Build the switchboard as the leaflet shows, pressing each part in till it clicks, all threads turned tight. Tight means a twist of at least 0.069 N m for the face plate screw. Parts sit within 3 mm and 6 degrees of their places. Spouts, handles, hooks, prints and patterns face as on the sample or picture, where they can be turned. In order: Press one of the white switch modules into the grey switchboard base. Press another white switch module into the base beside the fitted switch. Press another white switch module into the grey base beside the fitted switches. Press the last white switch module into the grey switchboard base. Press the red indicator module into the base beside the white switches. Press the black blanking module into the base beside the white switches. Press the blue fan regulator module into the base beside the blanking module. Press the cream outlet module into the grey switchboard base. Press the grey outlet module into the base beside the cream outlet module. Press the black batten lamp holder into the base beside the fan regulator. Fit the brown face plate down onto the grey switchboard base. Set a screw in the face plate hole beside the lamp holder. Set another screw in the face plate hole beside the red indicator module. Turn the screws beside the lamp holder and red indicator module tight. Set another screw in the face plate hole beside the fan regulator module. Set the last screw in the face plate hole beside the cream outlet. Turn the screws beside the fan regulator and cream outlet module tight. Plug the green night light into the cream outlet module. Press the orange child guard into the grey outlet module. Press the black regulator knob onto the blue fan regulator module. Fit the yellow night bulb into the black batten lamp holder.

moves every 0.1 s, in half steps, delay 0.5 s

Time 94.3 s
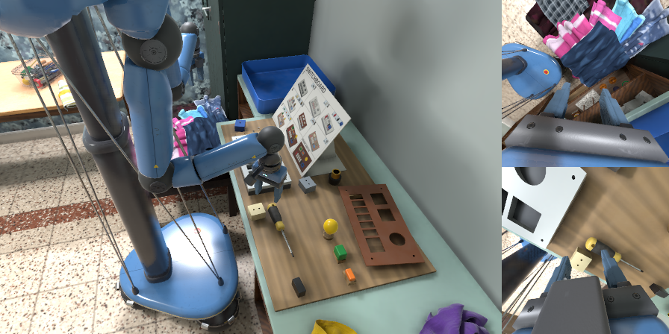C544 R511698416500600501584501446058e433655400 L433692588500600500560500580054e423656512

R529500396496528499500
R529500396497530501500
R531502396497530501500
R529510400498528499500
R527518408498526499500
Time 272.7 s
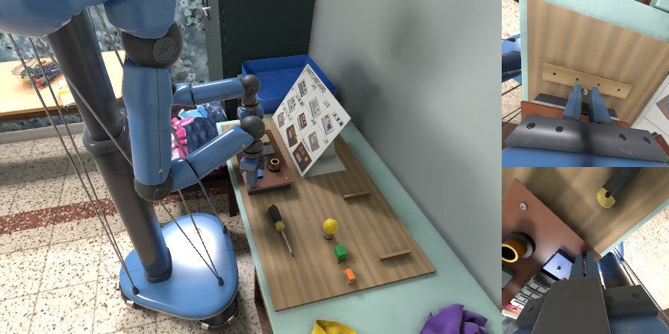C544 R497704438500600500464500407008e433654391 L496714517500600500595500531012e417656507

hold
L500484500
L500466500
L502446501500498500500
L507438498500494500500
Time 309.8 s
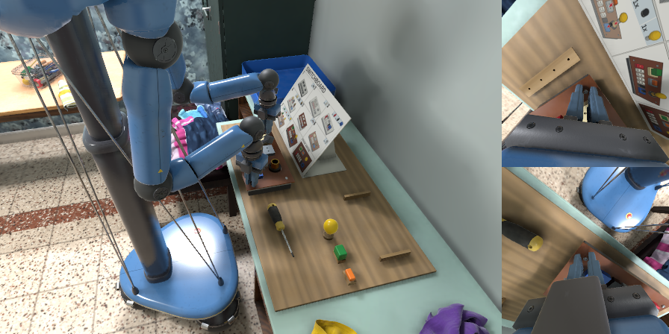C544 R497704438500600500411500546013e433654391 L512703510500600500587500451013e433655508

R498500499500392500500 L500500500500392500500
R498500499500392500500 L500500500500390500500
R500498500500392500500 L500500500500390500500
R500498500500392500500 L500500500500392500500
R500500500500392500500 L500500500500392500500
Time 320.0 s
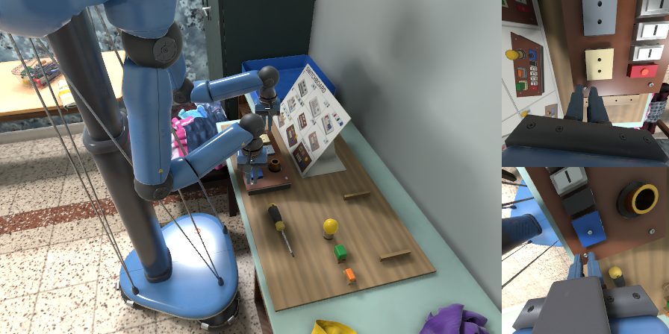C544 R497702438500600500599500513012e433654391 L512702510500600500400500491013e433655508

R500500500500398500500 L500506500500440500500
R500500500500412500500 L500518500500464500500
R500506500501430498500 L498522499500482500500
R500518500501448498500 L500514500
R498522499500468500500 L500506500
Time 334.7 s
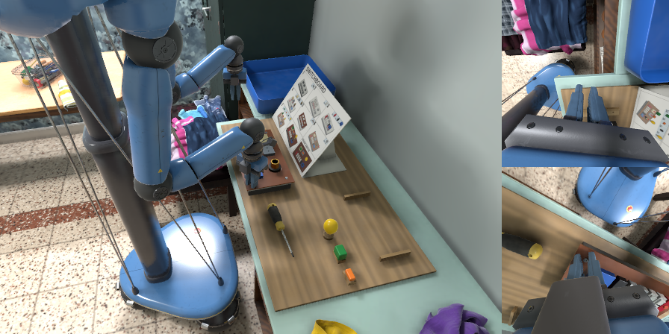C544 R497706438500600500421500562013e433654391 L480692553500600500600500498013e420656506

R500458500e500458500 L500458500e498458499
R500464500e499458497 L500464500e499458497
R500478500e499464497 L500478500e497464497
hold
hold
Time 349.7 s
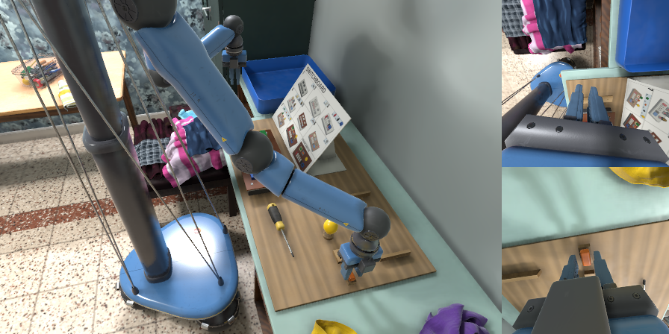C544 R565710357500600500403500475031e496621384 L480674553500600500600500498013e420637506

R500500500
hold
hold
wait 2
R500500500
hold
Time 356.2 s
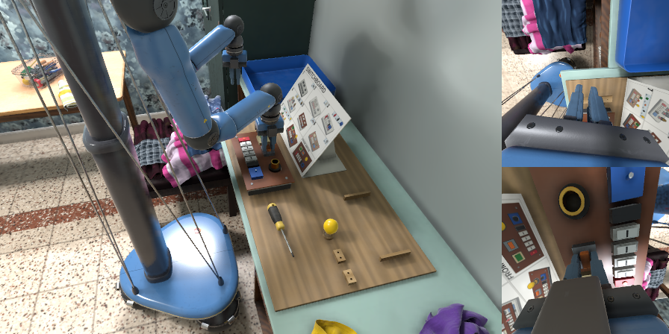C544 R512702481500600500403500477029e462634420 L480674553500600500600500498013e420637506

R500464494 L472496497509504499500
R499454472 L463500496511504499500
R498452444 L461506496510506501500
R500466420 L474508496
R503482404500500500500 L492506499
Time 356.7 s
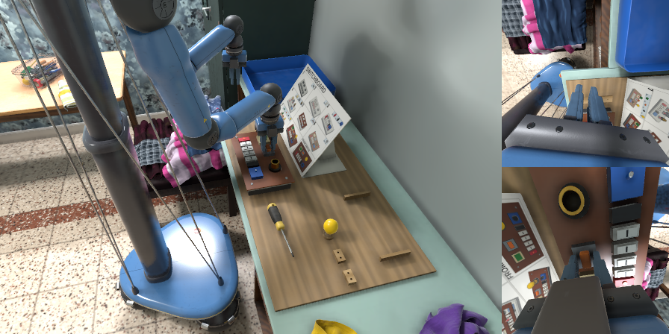C544 R513700481500600500403500477029e462634420 L479674553500600501600500498013e419637505

R503492398 L500504500
R503496398
R502498399
R500496399
R501496397
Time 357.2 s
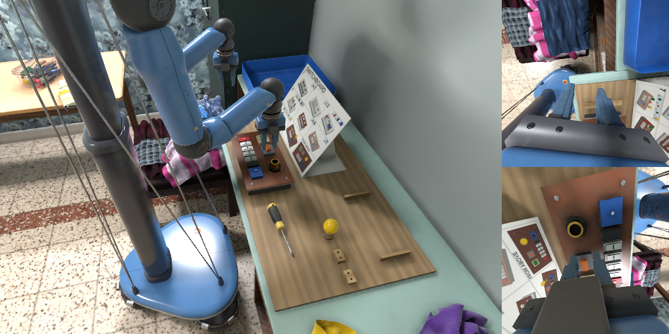C544 R512690467500600500403500477029e457636412 L472674552500600508600501494039e412636499

R501498397
R503498398
R503498398
R503498398
R503496396
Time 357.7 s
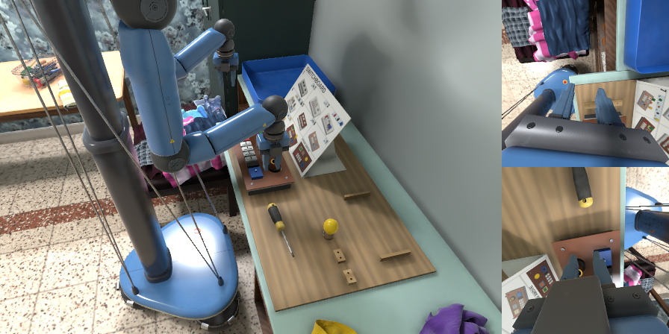C544 R513689439500600501403500477029e445637400 L472675553500600507600501494039e412636499

R503496396
R503498398
R503498398 L500500500
R501498395
R503498398
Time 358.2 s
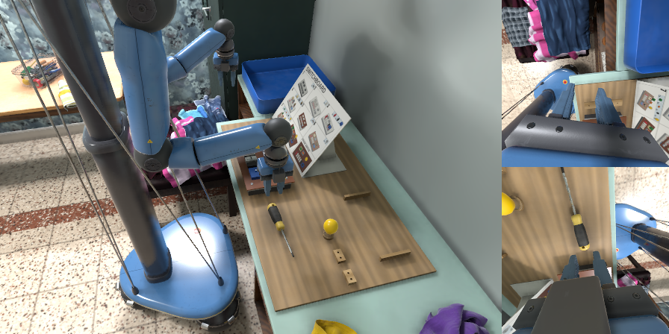C544 R513688408500600501403500477029e434636402 L472675553500600507600501494039e412636499

R504500406
R503506423
R503512442
R501512466
R500508487
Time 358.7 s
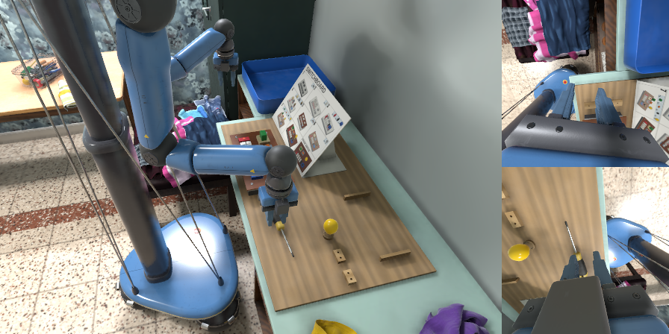C544 R514687382500600501403500477029e437636406 L472675553500600507600501494039e412636499

hold
hold
hold
B500501497
B501502490
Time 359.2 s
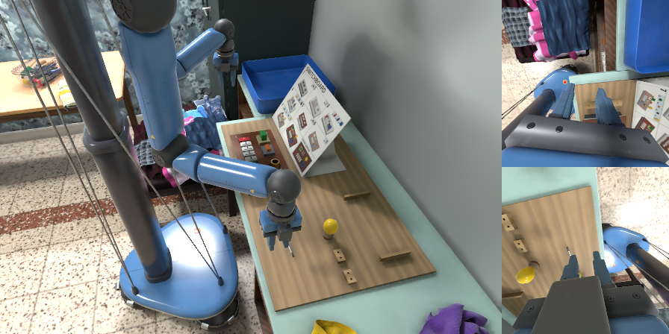C544 R514689366500600501403500477029e444637405 L472675552500600508600501494039e412636499

B503503479
B504505467
B505507457
B506508449
B507509441
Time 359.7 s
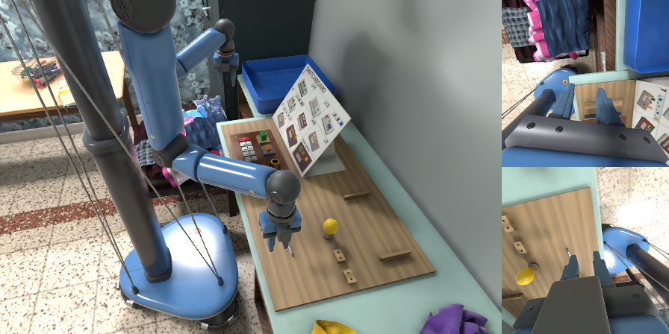C544 R513689366500600500403500478029e444637405 L472675552500600508600501494039e412636499

B507510434
L500500500501500498500 B508510429
B508510425
B509511424
B509512424
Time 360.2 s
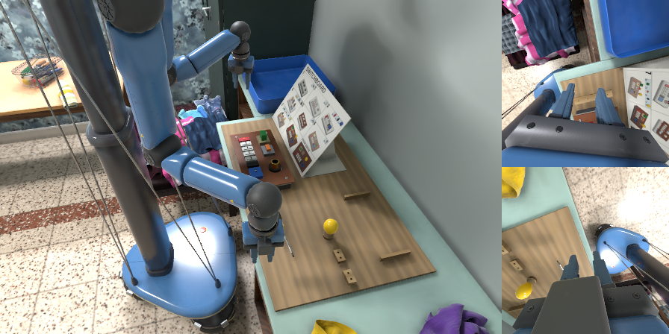C544 R501689356500600500400500493029e439637405 L490675546501600507598501478039e420636503

B509511425
B508510428
B507510434
B506509441
B506508448
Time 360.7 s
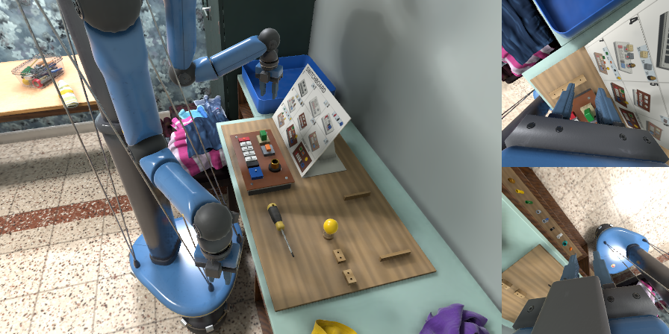C544 R471689341500600500403500524029e427637408 L520675526504600507586500449039e442636506

B505506457
B504505467
B502504478
B501502489
hold
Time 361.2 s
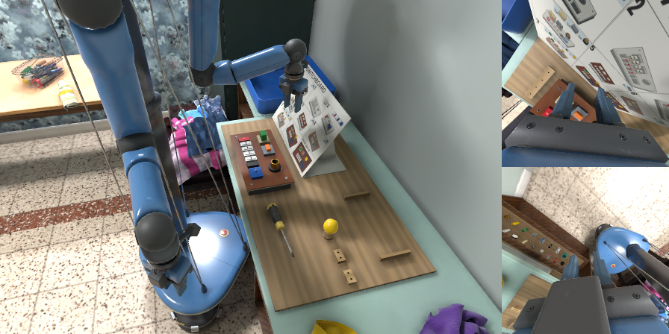C544 R448689337500600500411500546029e421637411 L537675506505600506572500431039e455636504

hold
hold
hold
hold
L513486506499500496500
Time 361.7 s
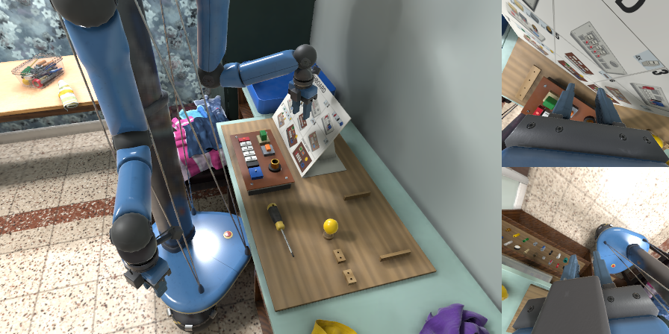C544 R438689337500600500416500554029e417637414 L543675497506600505565500424039e462636502

L527468515500498487500
L540448524500498481500
L551430532498498476500
L560420535499498472500
L566418537499496470500
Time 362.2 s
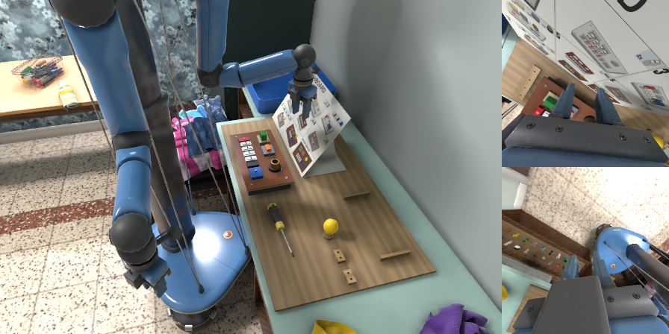C544 R438689337500600500416500554029e417637414 L543675497506600505565500424039e462636502

L569420540498496470500
L571432541496498473500
L573480541491498490500
L575530540483500507500
L573558539480500516500
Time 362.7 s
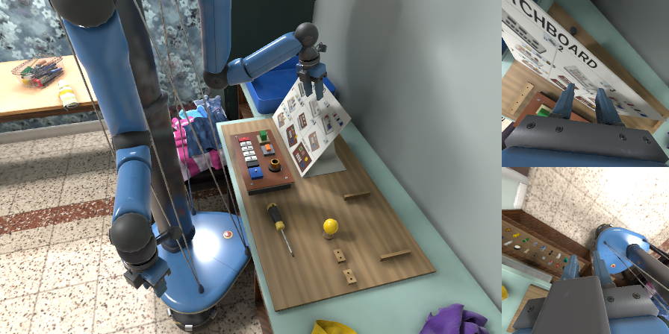C544 R438689337500600500416500554029e417637414 L556657505528596504565484426039e468637501

L570570538480500521500
L556578536484500524500
L537584535485498525500
L511592537487496525500
L486600535490494528500
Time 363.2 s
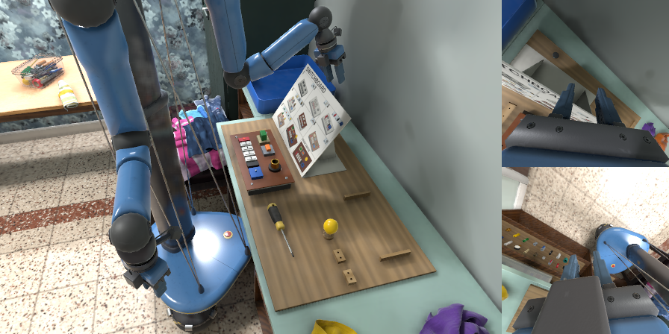C544 R438689337500600500416500554029e417637414 L576651516536593495565471430039e485636503

L476602534492494531500
L476600534494494530500
L478596535495494528500
L478590533495494528500
L482574528496496524500
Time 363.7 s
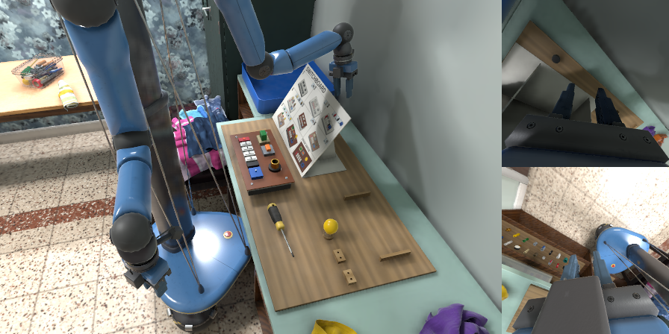C544 R439689337500600500416500554029e417637414 L587675526513597481573477435039e504632511

L487556521498496518500
L489536513499498510500
L492518504501500504500
L496506501
hold
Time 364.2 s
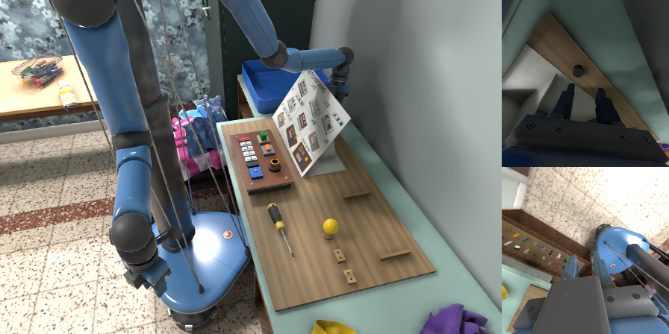C544 R438689337500600500416500554029e417637414 L581702536487596475580495440039e516625518

hold
hold
L500512500
L500524500
L501528498
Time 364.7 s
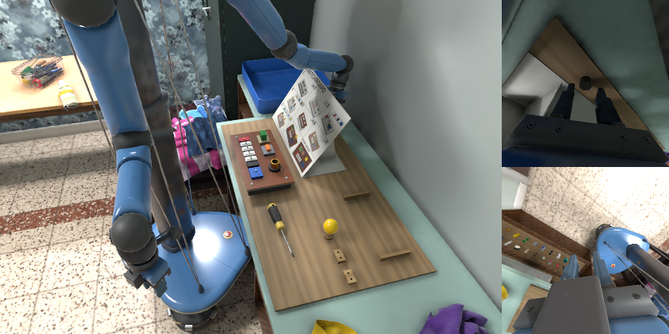C544 R438689337500600500416500554029e417637414 L579708538481595474581500441039e524619523

L503524499
L500514500
hold
hold
hold
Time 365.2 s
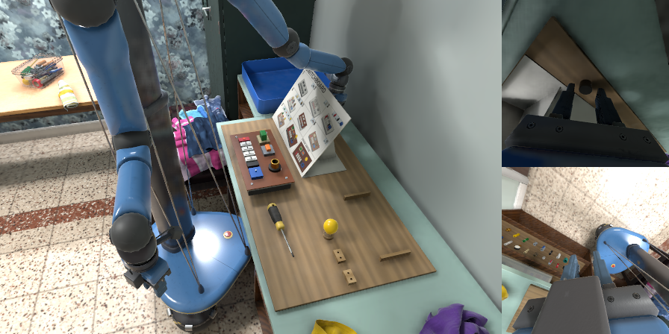C544 R438689337500600500416500554029e417637414 L579712538481595474581500441039e526618524

L500500500
L500500500500500500461
hold
L500502500
hold
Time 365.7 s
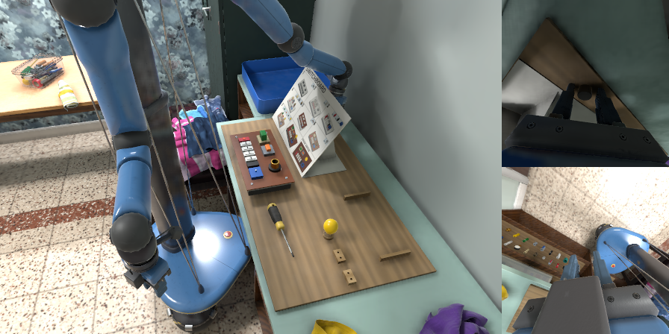C544 R438689337500600500416500554029e417637414 L579715538481595474581500441039e530614526

hold
hold
hold
hold
L500482500
L501462496498500499500
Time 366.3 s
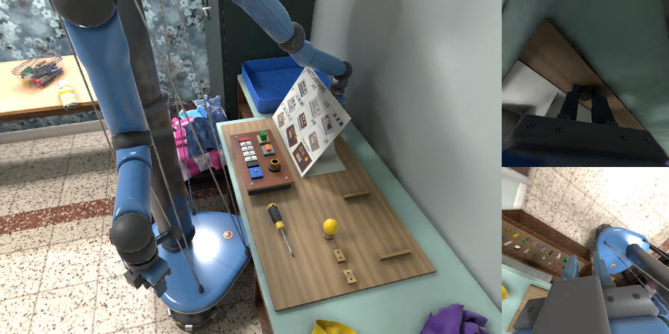C544 R438689337500600500416500554029e417637414 L579715538481595474581500441024e531614526

L501452473492506497500
L503448446487512496500
L506444426482518492500
L508442412478522490500
L508442406477522488500
L508440406477522488500
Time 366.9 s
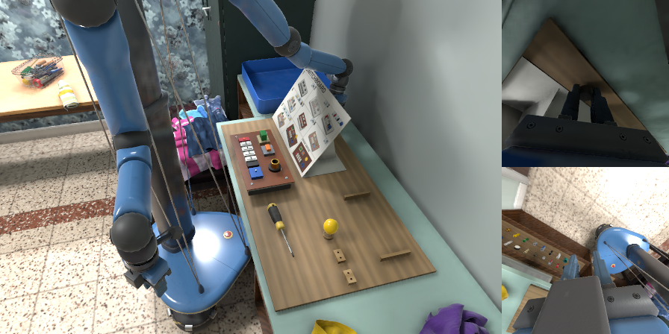C544 R439689337500600500416500554029e417637414 L579711538481595474581500441023e526618524

L508438406475522487500
L508438406475522485500
L508440406476522484500
L508440408478520484500
L508440408478520484500
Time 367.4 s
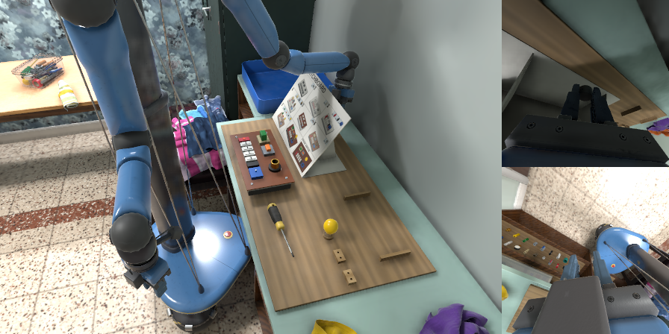C544 R438689337500600500416500554029e417637414 L581696518484591461569483430023e517626515

L510438408476520484500
L510438408476518484500
L510440408479518482500
L508440408479518480500
L503442410479516480500
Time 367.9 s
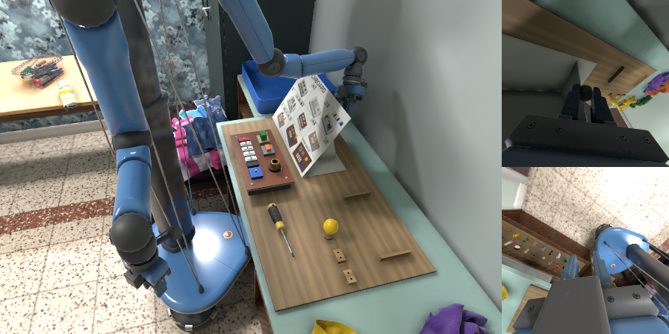C544 R438689337500600500416500554029e417637414 L583679492486583446550459424023e513628508

L484454410487516483500
L461472415496516486500
L437496430509514492500
L417516445518510497500
L410526453523508501500
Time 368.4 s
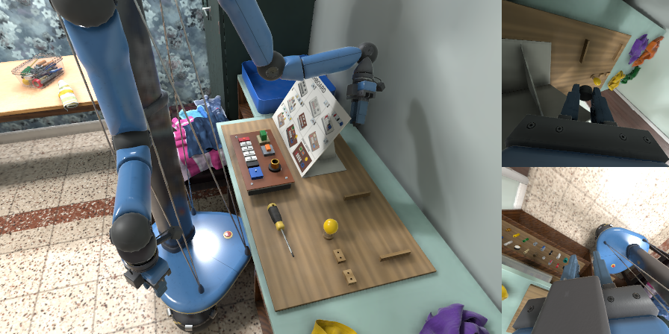C544 R438689337500600500416500554029e417637414 L586662466488573432526437427023e513629502

L409528457524510504500
L408530459524510504500
L408530459524510504500
L409530457524510504500
L411528457526508504500
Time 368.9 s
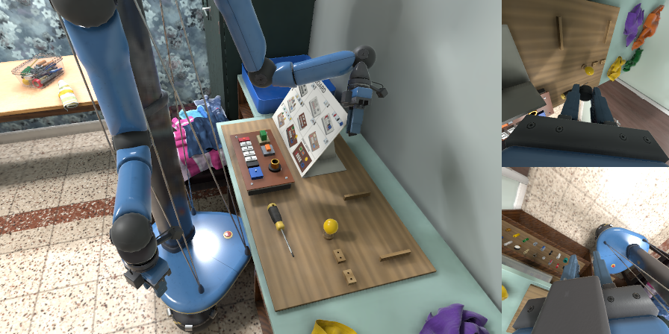C544 R439689337500600500416500554029e417637414 L573657445487575435510436424023e504632496

L410528459523508506500
L410532461521506507500
L409536463520502509500
L411540464518498508500
L412544466516494510500
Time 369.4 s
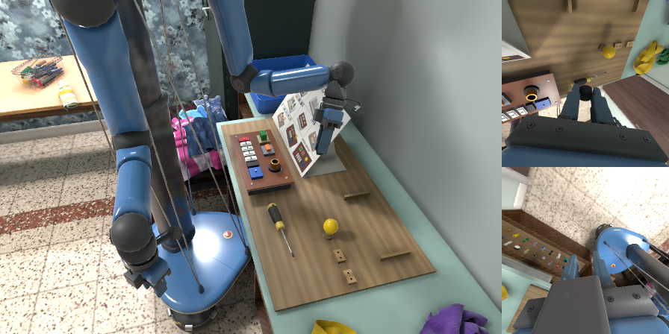C544 R438689337500600500416500554029e417637414 L544667432479589459503459409023e489636493

L413548469513490511500
L415548471513488511500
L418546473514488509500
L434538478510490508500
L451528483506494506500
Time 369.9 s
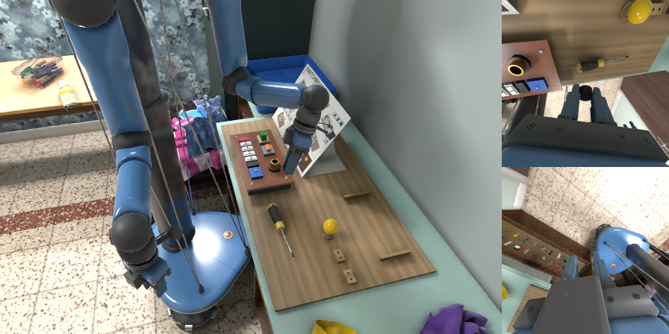C544 R438689337500600500416500554029e417637414 L522676422473593477502477403023e484636492

L472516489503496503500
L487506494501498503500
hold
hold
hold
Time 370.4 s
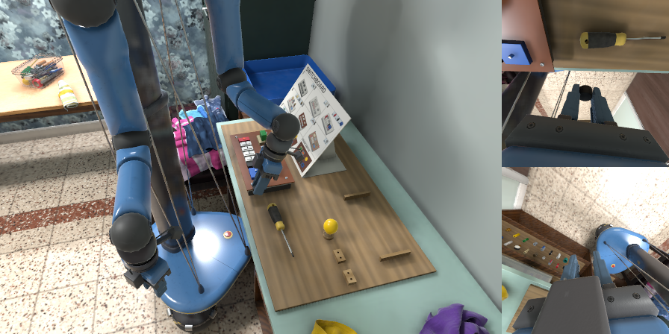C544 R438689337500600500416500554029e417637414 L499688414467593486513490401023e480636492

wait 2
B499499506
B498497517
B497495529
B496493539
B495492548
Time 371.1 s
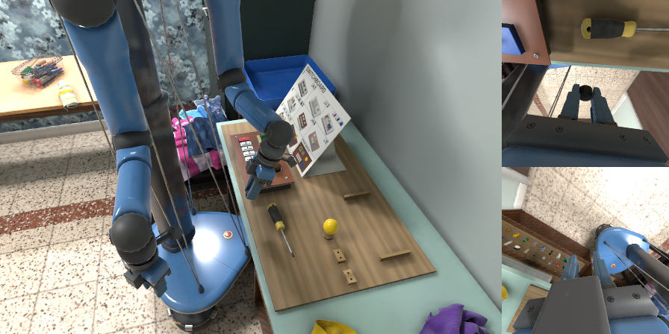C544 R438689337500600500416500554029e417637414 L495691413465593488515492401023e480636492

B494490557
B493489564
B493488570
B493487574
B493487576
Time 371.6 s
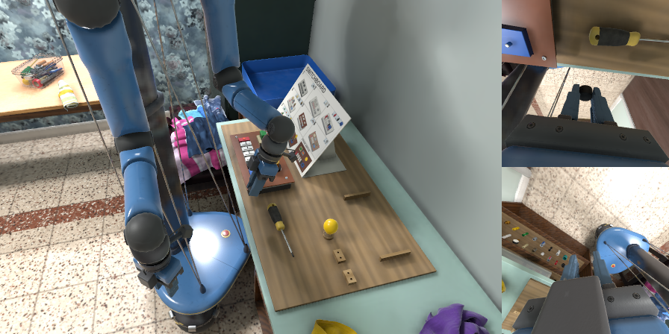C544 R449689337500600500411500545029e421637411 L498691418466593484525492403023e473636496

B492487575
B492487573
B493488570
B494489565
B494490558
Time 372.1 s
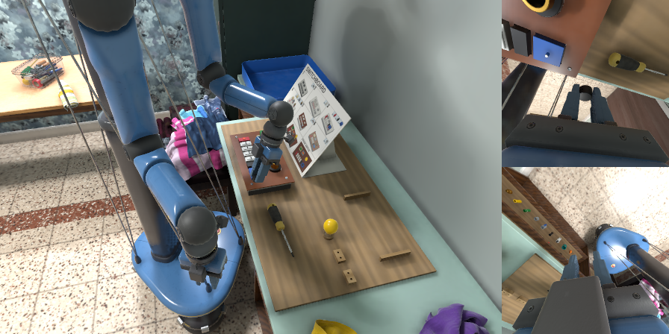C544 R472689342500600500403500523029e427637407 L501691432471593477547492412023e461636501

B495491549
B496493539
B497496529
B498498518
hold
